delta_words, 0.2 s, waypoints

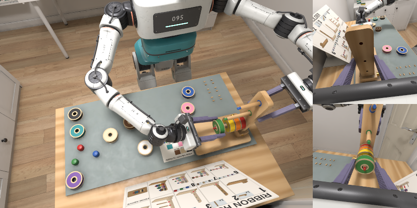R 239 684 271, 92 32 24, 25 1 -97, 62. L 363 603 303, -79 57 -21, -25 0 97, 60. Base. Camera 799, -1 88 48, 100 1 0

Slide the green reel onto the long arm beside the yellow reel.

R right 16 away 4 tipaway 0 close 10 L right 0 tipright 1 close 10 B500500500
